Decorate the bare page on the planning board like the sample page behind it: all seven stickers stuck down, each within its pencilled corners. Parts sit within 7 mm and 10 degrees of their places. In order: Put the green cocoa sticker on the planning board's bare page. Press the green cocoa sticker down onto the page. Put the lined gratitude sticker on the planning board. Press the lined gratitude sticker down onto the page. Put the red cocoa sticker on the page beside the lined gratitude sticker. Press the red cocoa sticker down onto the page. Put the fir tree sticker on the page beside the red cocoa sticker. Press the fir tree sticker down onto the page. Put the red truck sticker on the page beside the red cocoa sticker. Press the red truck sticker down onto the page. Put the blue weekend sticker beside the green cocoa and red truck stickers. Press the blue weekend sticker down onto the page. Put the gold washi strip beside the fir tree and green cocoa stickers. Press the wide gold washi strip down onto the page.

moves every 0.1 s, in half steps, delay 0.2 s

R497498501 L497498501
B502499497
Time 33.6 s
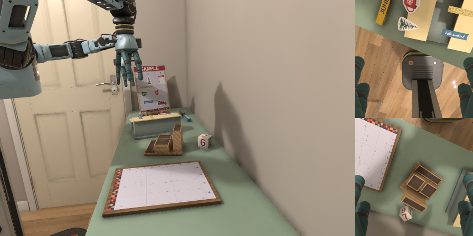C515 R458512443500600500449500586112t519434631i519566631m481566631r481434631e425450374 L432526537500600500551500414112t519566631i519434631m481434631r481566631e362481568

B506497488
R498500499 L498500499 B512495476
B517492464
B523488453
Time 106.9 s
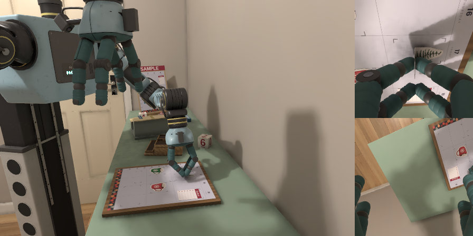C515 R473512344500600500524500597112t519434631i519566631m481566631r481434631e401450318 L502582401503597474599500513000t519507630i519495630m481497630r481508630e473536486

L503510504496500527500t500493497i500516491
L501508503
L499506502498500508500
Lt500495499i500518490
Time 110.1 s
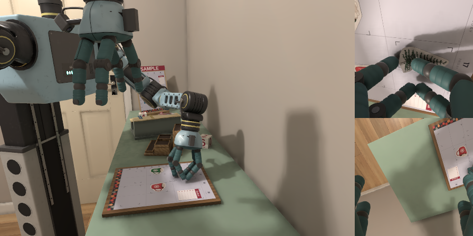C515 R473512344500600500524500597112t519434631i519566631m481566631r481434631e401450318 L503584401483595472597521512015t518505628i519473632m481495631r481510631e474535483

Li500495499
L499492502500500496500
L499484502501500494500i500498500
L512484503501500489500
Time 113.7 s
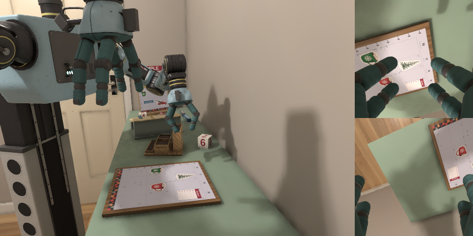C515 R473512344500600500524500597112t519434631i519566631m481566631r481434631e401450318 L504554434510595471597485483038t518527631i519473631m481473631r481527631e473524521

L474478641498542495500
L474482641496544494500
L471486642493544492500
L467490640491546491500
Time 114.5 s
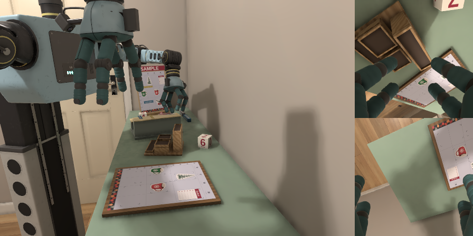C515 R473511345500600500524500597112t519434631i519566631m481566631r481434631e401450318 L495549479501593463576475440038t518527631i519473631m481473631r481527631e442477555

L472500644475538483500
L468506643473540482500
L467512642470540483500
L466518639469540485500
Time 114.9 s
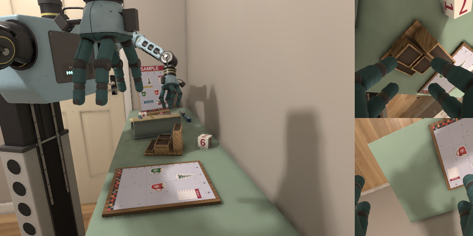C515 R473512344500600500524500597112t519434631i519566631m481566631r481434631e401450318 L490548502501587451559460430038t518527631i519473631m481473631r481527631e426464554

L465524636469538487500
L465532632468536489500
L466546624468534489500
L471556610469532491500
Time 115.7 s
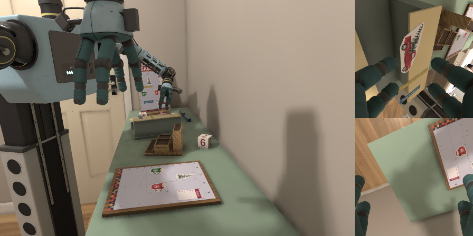C515 R473511345500600500524500597112t519434631i519566631m481566631r481434631e401450318 L481560542489565425525429434038t518527631i519473631m481473631r481527631e432479558

hold
hold
hold
hold
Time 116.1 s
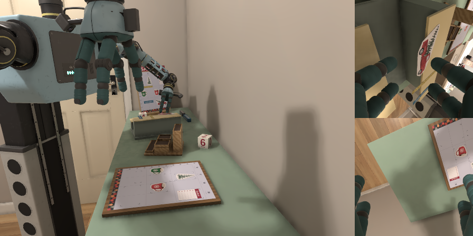C515 R473512345500600500524500597112t519434631i519566631m481566631r481434631e401450318 L481563543487563424522427436038t518527631i519473631m481473631r481527631e434482558

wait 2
L497498496
hold
L497498496
hold
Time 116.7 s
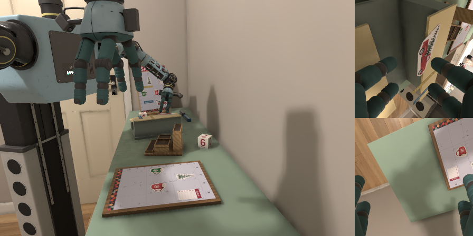C515 R473512345500600500524500597112t519434631i519566631m481566631r481434631e401450318 L481563542487563424522427435038t518527631i519473631m481473631r481527631e434482558

hold
hold
L502508483t500495500i500505500m500505500r500495500
L505514467
L509516458500502500500i500505500
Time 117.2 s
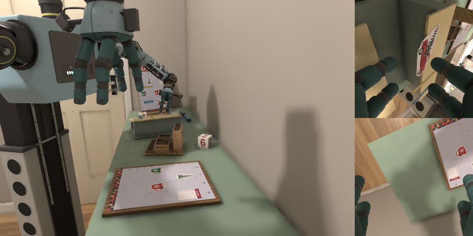C515 R473512345500600500524500597112t519434631i519566631m481566631r481434631e401450318 L481564542487563424522427435036t518526631i519474631m481473631r481526631e434482558

L508512461t500495500i500505500m500505500r500495500
L506506474i500505500m500504500r500496500
Lt500495500i500505500m500504500r500496500
Lt500495500i500505500m500504500r500496500
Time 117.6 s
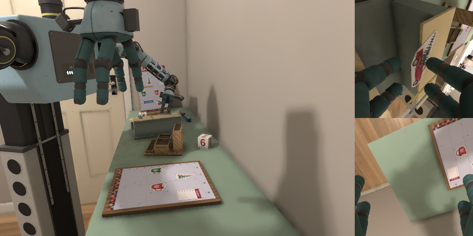C515 R473512345500600500524500597112t519434631i519566631m481566631r481434631e401450318 L483566536486563424521427435024t518520631i519480631m481479631r481520631e435482558

L499498497t500496500i500505500m500504500r500496500
L499496497t500496500i500505500m500504500r500496500
L498494499t500495500i500505500m500504500r500496500
L498492499i500505500m500504500r500496500
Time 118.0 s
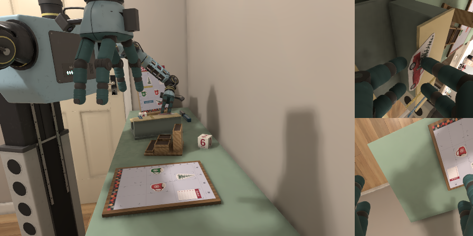C515 R473512345500600500524500597112t519434631i519566631m481566631r481434631e401450318 L483566535486563424521427435013t518515631i519486631m481484631r481516631e435482558

L496492498t500495500i500505500m500504500r500496500
Lt500495500i500505500m500504500r500496500
Lt500495500i500505500m500504500r500496500
Lt500495500i500505500m500504500r500496500
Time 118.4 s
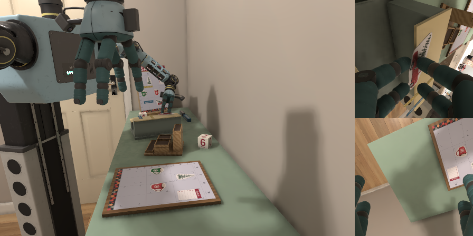C515 R473512345500600500524500597112t519434631i519566631m481566631r481434631e401450318 L483565535486563424521427435002t518509631i519491631m481488631r481511631e434482558

L498498499t500499499i500504498m500503499r500497499
Lt500495497i500510495m500508496r500493496
Lt500491495i500516491m500512493r500488493
Li500516491m500512493r500488493
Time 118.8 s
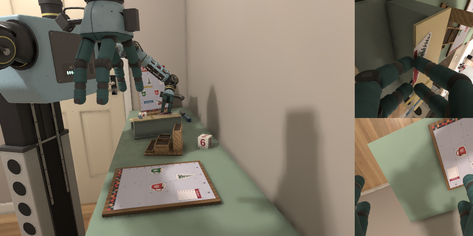C515 R473512345500600500524500597112t519434631i519566631m481566631r481434631e401450318 L483565535486563424521427435000t518507631i519493631m481492630r481507630e434482558

Lt500491496i500517492m500512495r500488495
L498498499500500500500i500516492m500511495r500489495
hold
L498490499
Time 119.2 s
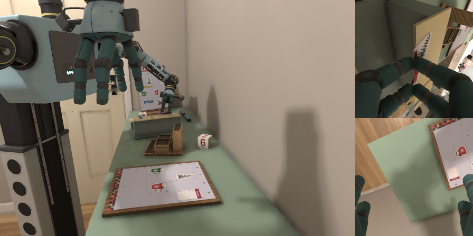C515 R473512345500600500524500597112t519434631i519566631m481566631r481434631e401450318 L483565535486563424521427435000t518506630i519494631m481494629r481505629e434482558

L498476499
L502456496
L508436488503498499500i500518491
L520422468508492502500
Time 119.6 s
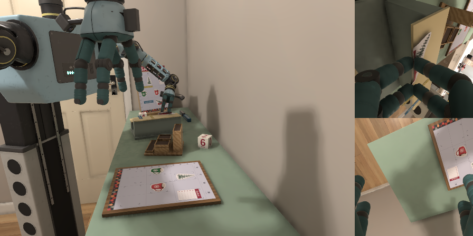C515 R473512345500600500524500597112t519434631i519566631m481566631r481434631e401450318 L483563535485563424522427435000t518504630i519493631m481494629r481505629e433481558

L535416442513486504500
L549418417516480508500
L556426398518476509500
L556438385518474509500e496492498
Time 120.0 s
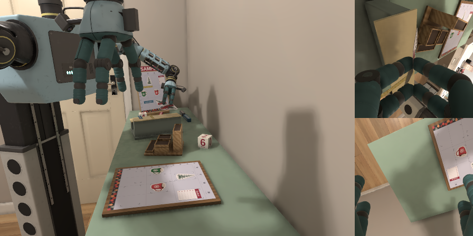C515 R473512345500600500524500597112t519434631i519566631m481566631r481434631e401450318 L488550527489568427527432432000t518505630i519494631m481494629r481505629e428475557

L553450377520472510500
L548460370518470509500
L543468367517468511500
L536476362514466511500
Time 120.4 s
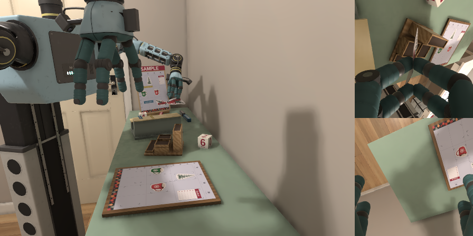C515 R473512344500600500524500597112t519434631i519566631m481566631r481434631e401450318 L498541508495576435541442430000t518505630i519494631m481494629r481505629e429474557

L531484359514464511500
L523492358513464511500
L516498357511464510500
L508504355509462509500
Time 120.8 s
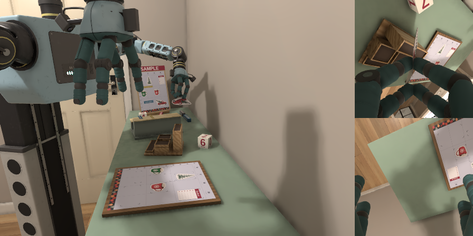C515 R473512344500600500524500597112t519434631i519566631m481566631r481434631e401450318 L503539486501582442558452434000t518505630i519494631m481494629r481505629e438479557

L502512354506462510500
L496516353505460507500e598606450
L491520355505460507500e603600430
L483526356504460506500t500494497i500518490e598594417
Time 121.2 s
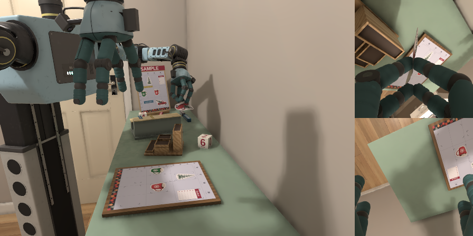C515 R473512344500600500524500597112t519434631i519566631m481566631r481434631e401450318 L505540463508585447573459445000t518505630i519494631m481494629r481505629e453495552

L478532358504462506500
L470538361502462505500
L464540364503462504500
L458546366501462503500
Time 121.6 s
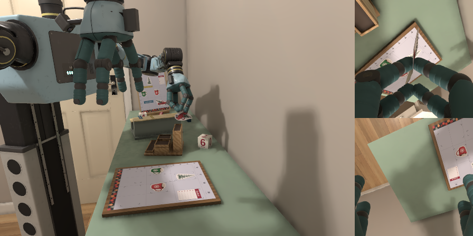C515 R473512344500600500524500597112t519434631i519566631m481566631r481434631e401450318 L502545440515587452585464462000t518505630i519494631m481494629r481505629e468510537

L452550370501462503500
L449554373499464502500
L444558377500464500500
L440562382500466500500
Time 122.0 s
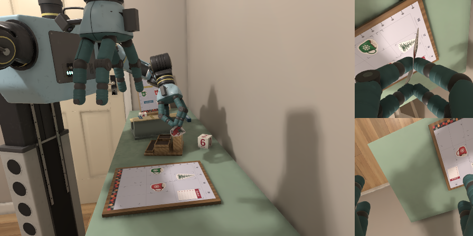C515 R473512344500600500524500597112t519434631i519566631m481566631r481434631e401450318 L496553419523587457592466481000t518505630i519494631m481494629r481505629e477522516

L434566385500468500500
L429568390500470500500
L425572394500472500500e478532376
L423570407500476500500e487510389
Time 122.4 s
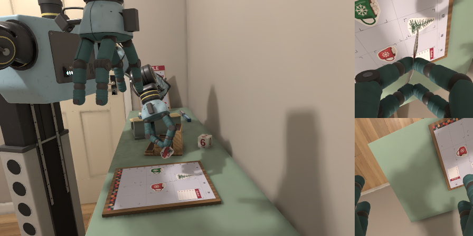C515 R473512344500600500524500597112t519434631i519566631m481566631r481434631e401450318 L487563399531587462594466499000t518505630i519494631m481494629r481505629e477532495

L425566426501480498500e497490405
L430554448500488500500e503482426
L434540470e504480446
L438530485497498510500e508480470
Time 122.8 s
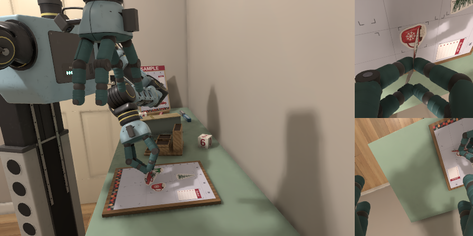C515 R473512344500600500524500597112t519434631i519566631m481566631r481434631e401450318 L475574386536587467593466511000t518505630i519494631m481494629r481505629e475532478

L445526493495500529500e505490494
L459522498494500539500
L473520500495500542500
L486514502497500534500
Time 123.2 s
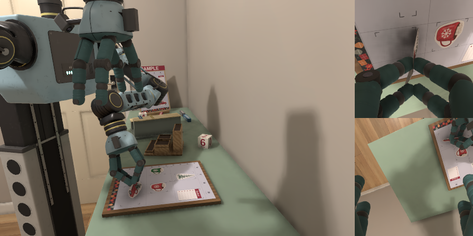C515 R473512344500600500524500597112t519434631i519566631m481566631r481434631e401450318 L466579383526590465596477512000t518505630i519494631m481494629r481505629e476530475

hold
hold
hold
hold
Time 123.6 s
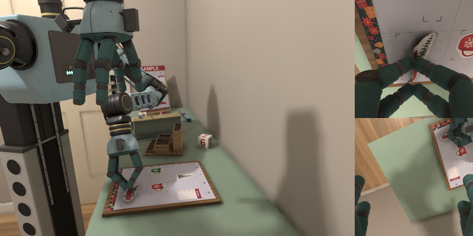C515 R473512344500600500524500597112t519434631i519566631m481566631r481434631e401450318 L464581383513593464599491513000t518505630i519494631m481494629r481505629e475532477

hold
Lt500494498i500518489
L498500504
L499500506
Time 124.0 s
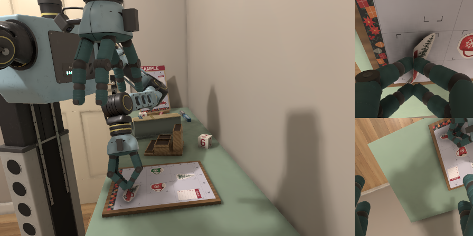C515 R473512344500600500524500597112t519434631i519566631m481566631r481434631e401450318 L464581383512593464599492513000t518505630i519494631m481494629r481505629e475532477

hold
hold
hold
hold
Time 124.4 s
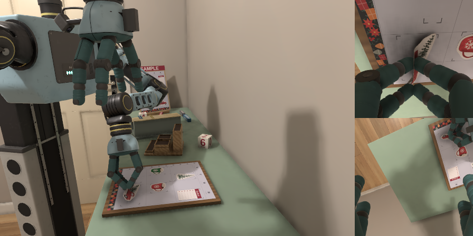C515 R473512344500600500524500597112t519434631i519566631m481566631r481434631e401450318 L464581384513593464599491513000t518506630i519495631m481494629r481505629e475532478

L502504501497506514500
L506510501498512528500
L508514502495510538500
L508514502495506538500
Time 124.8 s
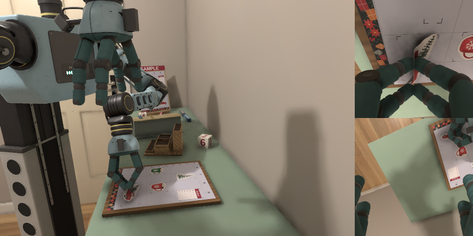C515 R473512344500600500524500597112t519434631i519566631m481566631r481434631e401450318 L464582384506593464599497510000t518506630i519495631m481494629r481505629e476532479

L505512503495502533500
L504512502498500526500
L502510501498500517500
hold
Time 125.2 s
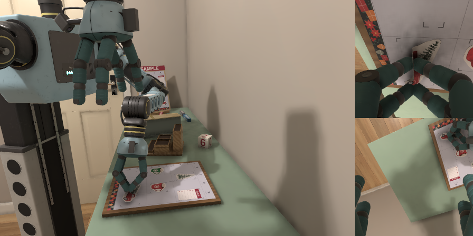C515 R473512344500600500524500597112t519434631i519566631m481566631r481434631e401450318 L465583384487591462598517507000t518505629i519493631m481494629r481505629e475532481

hold
Lt501496499i500520489
hold
hold
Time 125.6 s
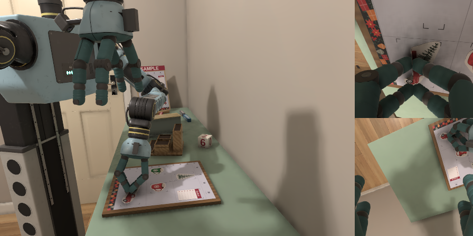C515 R473512344500600500524500597112t519434631i519566631m481566631r481434631e401450318 L465583384483591462598521507000t518504629i519493631m481494629r481505629e475533481

Lt499500500i500497500m500501500r500501500
Lt499500500m500501500r500501500
Lm500501500r500499500
Li500497499m500501499
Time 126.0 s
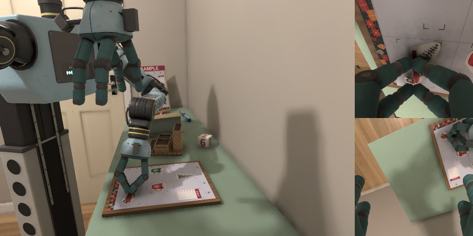C515 R473512344500600500524500597112t519434631i519566631m481566631r481434631e401450318 L465584384483591462598521507000t517504629i519490632m481493630r481507629e475533481

Lt501501500
Li500497499r500498499
hold
hold
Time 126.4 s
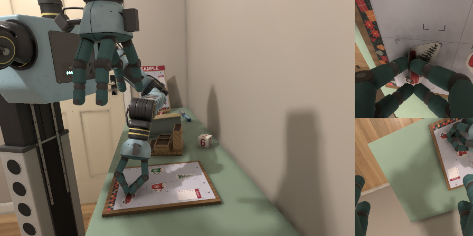C515 R473512344500600500524500597112t519434631i519566631m481566631r481434631e401450318 L465584383483591461598521507000t517503628i519487631m481493629r481507630e475533481

hold
hold
Li500496500
Li500497500
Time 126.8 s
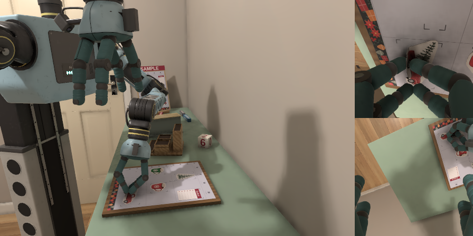C515 R473512344500600500524500597112t519434631i519566631m481566631r481434631e401450318 L465584383483591461598521507001t518503628i519486631m481493629r481506629e475533481

hold
Li500497499
hold
hold
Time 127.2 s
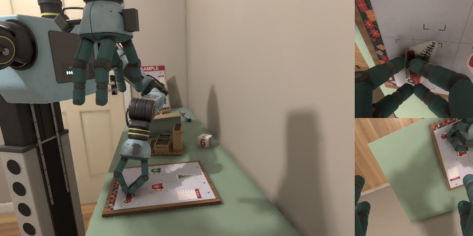C515 R473512344500600500524500597112t519434631i519566631m481566631r481434631e401450318 L465584383484591461598521507003t518502628i519483631m481493629r481506629e475533481

Li500494501
Li500493501
hold
Li500494501
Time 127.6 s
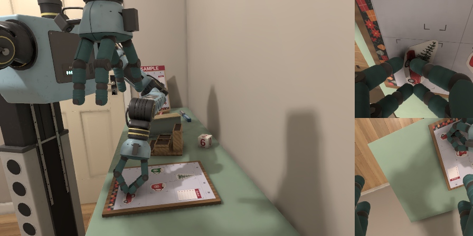C515 R473512344500600500524500597112t519434631i519566631m481566631r481434631e401450318 L465584383483591461598521507009t518503628i519478631m481493629r481506629e475533481

Li500495500
L498496504501498498500i500496500
L500486504501492494500
L505482504500490491500
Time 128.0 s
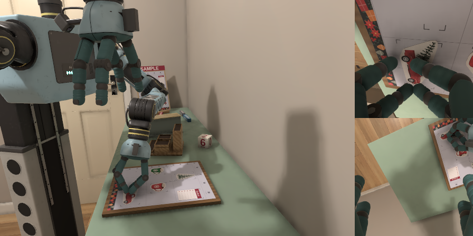C515 R473512344500600500524500597112t519434631i519566631m481566631r481434631e401450318 L465584383484591461598521507015t518503628i519472631m481493629r481506629e475533481

L513486502501492489500i500499500
L518498500501496489500
L519508498501498489500
L513514500
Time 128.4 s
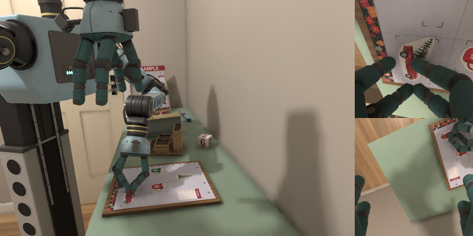C515 R473512344500600500524500597112t519434631i519566631m481566631r481434631e401450318 L467582384490592461598515512017t518504629i519471631m481493629r481506629e476532481

L506514501
L501510503500500496500
L496506503501500494500
L495504502503500486500
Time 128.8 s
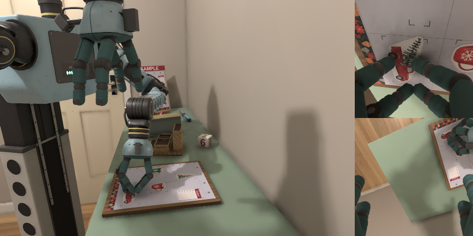C515 R473512344500600500524500597112t519434631i519566631m481566631r481434631e401450318 L469584383494592461598512512017t518504628i519471631m481493629r481506629e476532481

L492500503504500473500
L490498502505500467500
L493500501503500470500i500499500
L496498503502500479500i500498500
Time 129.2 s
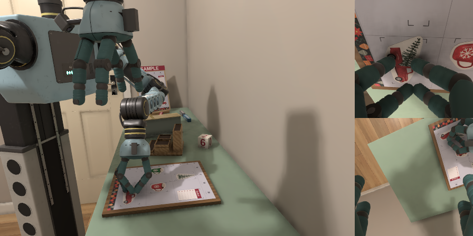C515 R473512344500600500524500597112t519434631i519566631m481566631r481434631e401450318 L468584383504593463599500512017t518504629i519471631m481493629r481506629e476532479

L498492504500500487500i500497501
L498480504501500489500i500498501
L496460503501500489500
L496456503501500489500i500501500
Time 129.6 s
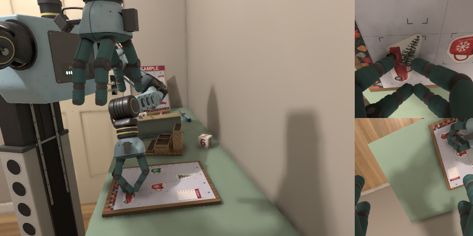C515 R473512344500600500524500597112t519434631i519566631m481566631r481434631e401450318 L468582383513592464599491512019t518504629i519469631m481493629r481506629e476531478

L497468501
hold
L499494502
hold
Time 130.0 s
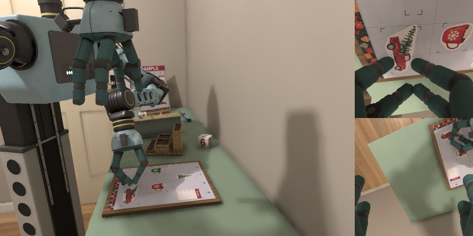C515 R473512344500600500524500597112t519434631i519566631m481566631r481434631e401450318 L468577383517592464598486512019t518504629i519470631m481493629r481506629e477530477

hold
L504480511t501514503i500511500m500488502r500513502e511486505
L512458521500504500500t501523503i500503500m500480502r500521502
L532436544500508500500t500520502
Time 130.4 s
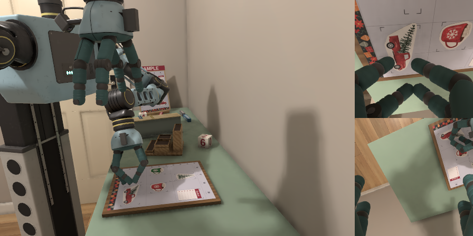C515 R473512344500600500524500597112t519434631i519566631m481566631r481434631e401450318 L468576383517592464598486512019t518507629i519471631m481491630r481508630e477529477

L550426567500516500500t500511500
L565428590500520500500
L574434603500524500500
L576442613500528500500
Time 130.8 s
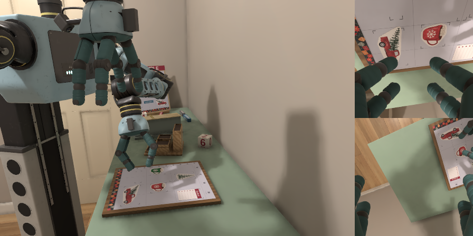C515 R473512344500600500524500597112t519434631i519566631m481566631r481434631e401450318 L475565392515592463599486506037t519527631i519473631m481473631r481527631e482524487

L575450619501530498500
L569456623501532498500
L564462629501532498500
L557466635501534498500
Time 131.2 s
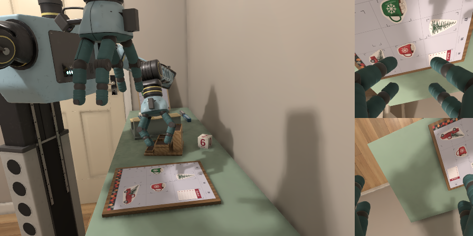C515 R473512344500600500524500597112t519434631i519566631m481566631r481434631e401450318 L487557411509592461598486490038t519527631i519473631m481473631r481527631e484516508

L551470638500534496500
L540474642500534496500
L530476644501536494500
L518480647499536493500
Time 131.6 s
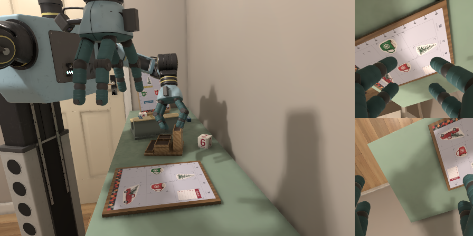C515 R473512344500600500524500597112t519434631i519566631m481566631r481434631e401450318 L496552433504591460594484471038t519527631i519473631m481473631r481527631e476509529

L507482646497536492500
L494486649498536490500
L482490647496536489500
L469494645495536487500
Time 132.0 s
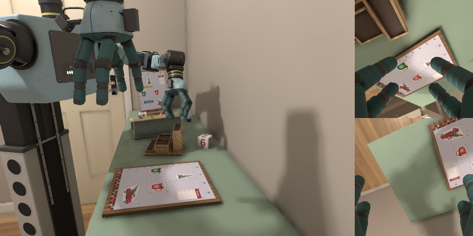C515 R473512344500600500524500597112t519434631i519566631m481566631r481434631e401450318 L498549456499591458586479454038t519527631i519473631m481473631r481527631e462499546

L459496643494536486500
L446498638493534483500e357402537
L436500636489534481500e353410519
L426504629486534482500
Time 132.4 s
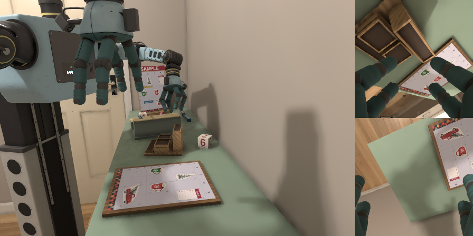C515 R473512344500600500524500597112t519434631i519566631m481566631r481434631e401450318 L492548479498590455573471438038t519527631i519473631m481473631r481527631e440483557

L419508625485532481500
L411512619483530480500
L404514615481530480500
L396518609479530479500e378488467
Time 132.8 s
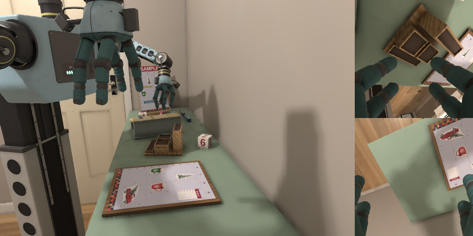C515 R473512344500600500524500597112t519434631i519566631m481566631r481434631e401450318 L480549500499586448557458429038t519527631i519473631m481473631r481527631e416471556

L390520602477528480500
L386526596474526481500
L384532588474524481500
L384542579475524483500e452512479
